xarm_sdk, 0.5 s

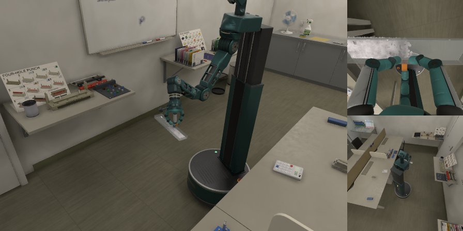R 515 197 172, 0 0 -100, -30 -95 0, 28, tips 0 -19 150, 16 9 150, -25 15 153. Base. Camera 979 1301 950, -33 -79 -52, -93 37 2
arm.set_servo_cartesian([514.7, 196.7, 171.6, -179.9, 0.0, -17.7])
arm.set_gripper_position(161)
arm.move_thumb(0.0, -19.3, 150.1)
arm.move_index(15.9, 9.2, 150.4)
arm.move_middle(-25.2, 14.5, 152.8)
base.move(0.0, 0.0, 0.0)

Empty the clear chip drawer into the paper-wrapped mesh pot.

arm.set_servo_cartesian([515.9, 195.6, 171.2, -179.9, 0.1, -17.7])
arm.set_gripper_position(74)
arm.move_thumb(0.0, -14.8, 148.0)
arm.move_index(7.9, 4.2, 146.3)
arm.move_middle(-9.0, 5.4, 145.8)
base.move(114.1, -6.4, -6.7)
